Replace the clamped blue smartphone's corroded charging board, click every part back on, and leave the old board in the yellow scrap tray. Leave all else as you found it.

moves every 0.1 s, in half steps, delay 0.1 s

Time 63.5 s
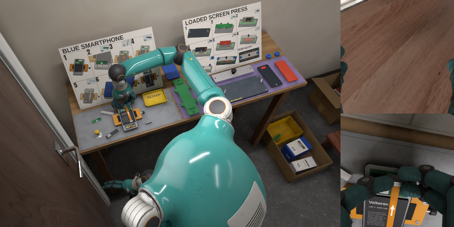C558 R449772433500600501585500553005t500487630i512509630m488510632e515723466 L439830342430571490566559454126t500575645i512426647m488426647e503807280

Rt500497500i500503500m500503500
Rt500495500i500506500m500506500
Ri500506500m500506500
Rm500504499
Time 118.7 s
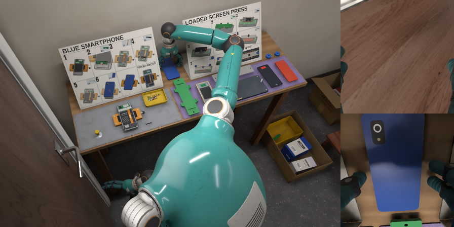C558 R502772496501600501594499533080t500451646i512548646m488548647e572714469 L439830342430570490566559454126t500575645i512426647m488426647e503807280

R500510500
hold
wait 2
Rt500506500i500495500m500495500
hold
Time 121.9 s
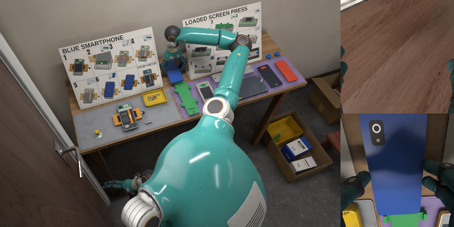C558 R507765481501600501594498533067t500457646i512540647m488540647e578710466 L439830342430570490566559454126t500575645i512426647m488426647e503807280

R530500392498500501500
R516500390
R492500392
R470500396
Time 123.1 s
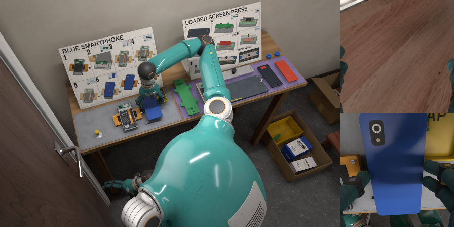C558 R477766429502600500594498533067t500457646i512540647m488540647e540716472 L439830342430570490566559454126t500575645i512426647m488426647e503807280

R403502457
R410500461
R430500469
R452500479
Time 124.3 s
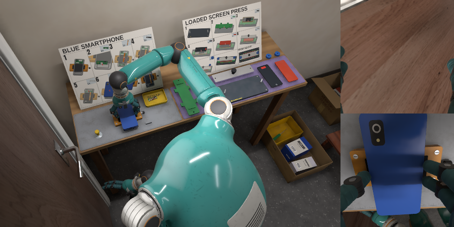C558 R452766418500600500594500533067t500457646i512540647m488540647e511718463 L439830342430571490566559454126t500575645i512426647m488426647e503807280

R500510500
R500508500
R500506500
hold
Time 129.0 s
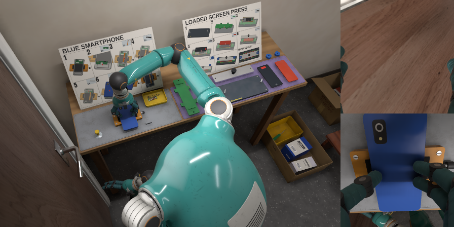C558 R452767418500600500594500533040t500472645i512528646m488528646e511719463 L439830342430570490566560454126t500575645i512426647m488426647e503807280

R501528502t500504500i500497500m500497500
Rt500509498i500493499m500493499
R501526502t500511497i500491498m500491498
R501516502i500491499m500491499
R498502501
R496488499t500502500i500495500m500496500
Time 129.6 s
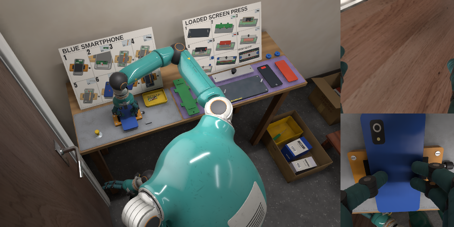C558 R452767418501600500594499533026t500481642i512525645m488523645e511719463 L439830342430570490566559454126t500575645i512426647m488426647e503807279

R497476499t500489503i500505502m500507502
R500480500
hold
Rt500497501
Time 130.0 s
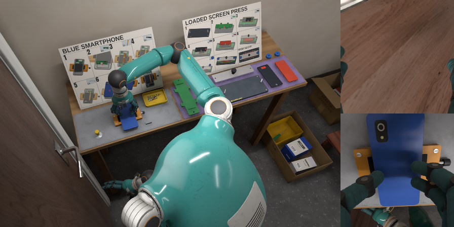C558 R452764418501600500594500533037t500473645i512526647m488526646e510717463 L439830342430570490566559454126t500575645i512426647m488426647e503807280

R500500500m500501500
R500498500t500496500i500505500m500504500
R500488500t500487500i500513500m500513500
R500476500503498501500t500479500i500520500m500520500
R501466497510496505500t500475500i500525500m500526500e498468492
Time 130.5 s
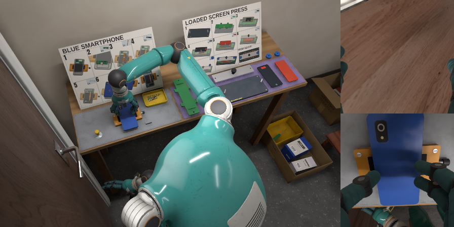C558 R452763418500600500594500533048t500467645i512532647m488532647e510717463 L439830342430570490566559454126t500575645i512426647m488426647e503807280

R501462496519494509500t500474500i500527500m500527500
R500464494522494510500t500472499i500528499m500527499
R501470489522494510500t500481500m500518500e490456482
R501472489524492511500t500489499m500510499e494448481
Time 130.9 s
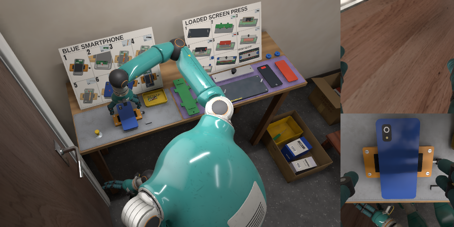C558 R452755418495599511593501536112t500435646i512564648m488564647e509710461 L439830342430571490566559454126t500575645i512426647m488426647e503807279

R502474487524492511500e492454480
R502476487523492512500m500501500e490456476
R500478487523494512500e492454475
R502480485522494510500e490458474
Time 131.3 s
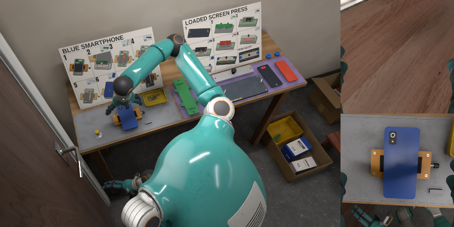C558 R452750415485595528591502542126t500424645i512574646m488574647e508699457 L439830342430570490566559454126t500575645i512426647m488426647e503807280

R501480483522492510500t500501500e485466471
R500480481523492512500e488460468
R500478481524492511500e490450461
R502478479524494511500e486456460
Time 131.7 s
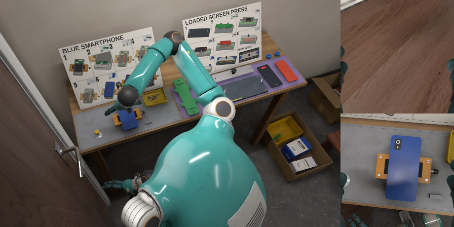C558 R452745412476587543588501547126t500425645i512574646m488574647e505691451 L439830342430571490566559454126t500575645i512426647m488426647e503807279

R502478474522494510500
R501480475518494509500
R500484479514496506500
R500490487508498504500
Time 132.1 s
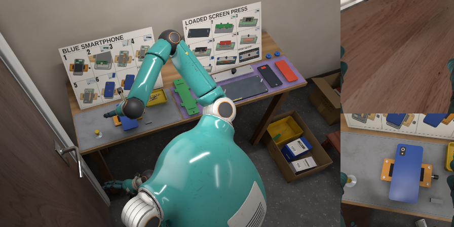C558 R452740408467577555586500551126t500425645i512574646m488574647e502683442 L439830342430571490566559454126t500575645i512426647m488426647e503807280

hold
hold
hold
hold
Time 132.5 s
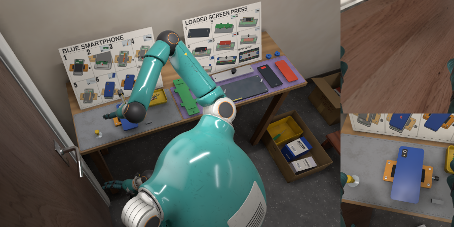C558 R452739406465574557586500552126t500425645i512574646m488574647e501682440 L439830342430570490566559454126t500575645i512426647m488426647e503807279

hold
hold
hold
hold
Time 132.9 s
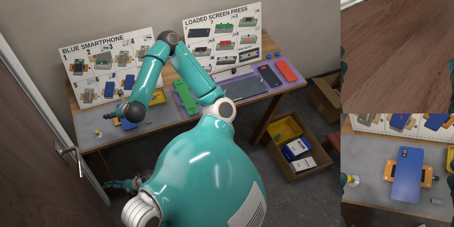C558 R452739406465574557586500552126t500425645i512574646m488574647e501682440 L439830342430571490566559454126t500575645i512426647m488426647e503807279

hold
hold
hold
hold
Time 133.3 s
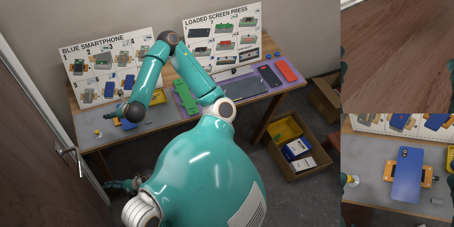C558 R452739406465574557586500552126t500425645i512574646m488574647e501682440 L439830342430570490566559454126t500575645i512426647m488426647e503807279

done
